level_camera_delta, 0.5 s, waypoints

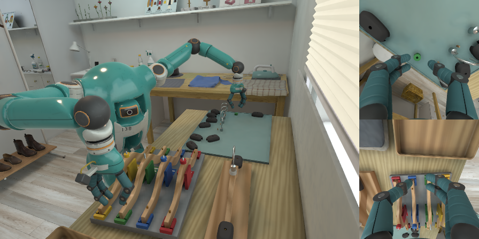R -193 389 424, 0 100 1, -96 0 28, 27, tips 0 -22 146, 12 21 147, -12 22 147. L 323 487 1281, 1 100 1, -96 1 -28, 35, tips 0 27 145, 12 -26 147, -12 -26 147. Base. Camera 563, -3 40 92, 100 7 0

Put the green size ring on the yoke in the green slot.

R500500500500500500501t500500500i500500500m500500500 L506510513501503500500t500500500i500499500m500500500 B500500500
